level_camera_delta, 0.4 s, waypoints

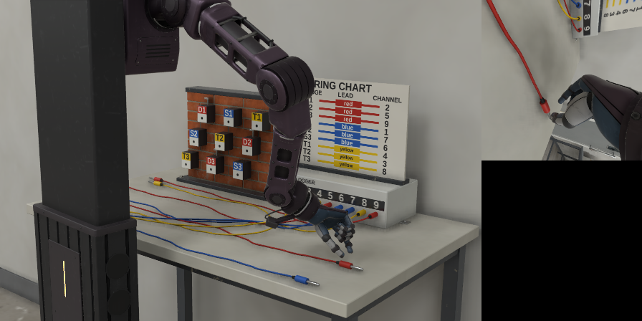R 228 523 1457, 49 76 -42, 65 0 76, 11, tips 13 22 104, 13 56 105, 5 36 62, -8 34 55, -18 33 50. Base. Camera 561, 0 22 98, 100 0 0

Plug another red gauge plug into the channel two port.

R502525498500500500499t500499500i500500500m500500500l500500500 B500500500
